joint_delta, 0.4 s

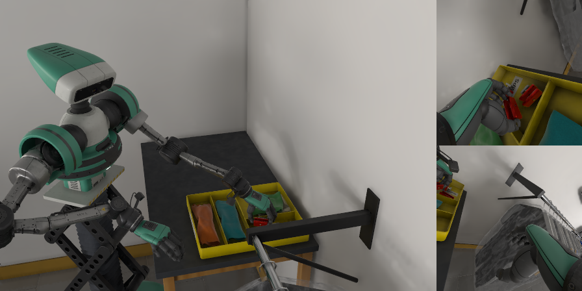R joints 33 82 -53 136 16 -54 76, 442 -248 160, 30 1 -95, 95 0 30, 70, tips 15 5 124, 21 89 126, 4 89 126, -13 90 121, -27 91 108. L joints 47 9 -39 62 6 -65 32, 653 126 51, 4 14 -99, -100 -3 -4, 51, tips 15 -13 125, 21 -79 125, 4 -79 125, -12 -72 122, -27 -74 109. Torso joints 345. Base. Camera 922 -1142 1069, -29 84 -47, 95 31 -3

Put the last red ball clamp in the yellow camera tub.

R500500500500500500500499t500501500i500499500m500500500l500500500 L496496498484495517504485t501486498i500510498m500505499r500500500l500500500 B500500500
